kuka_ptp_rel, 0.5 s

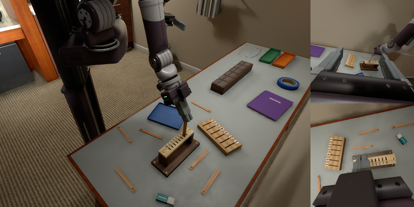R joints 39 5 75 89 17 -25 -6, 346 -456 188, 36 -45 -82, -78 -62 0, 3. L joints -11 -5 72 102 -59 -78 -160, 371 -60 381, 37 -92 -12, -91 -38 18, 94. Torso joints 835. Base. Camera 184 -911 643, 8 77 -64, 99 -12 -2

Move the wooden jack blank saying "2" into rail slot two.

R: PTP_REL {A1 -0.08, A2 -0.04, A3 -0.19, A4 0.05, A5 0.20, A6 -0.38, A7 -0.14}
R: GRIP(0.0)
L: PTP_REL {A1 -0.04, A2 -0.05, A3 -0.06, A4 0.03, A5 0.03, A6 0.06, A7 0.06}
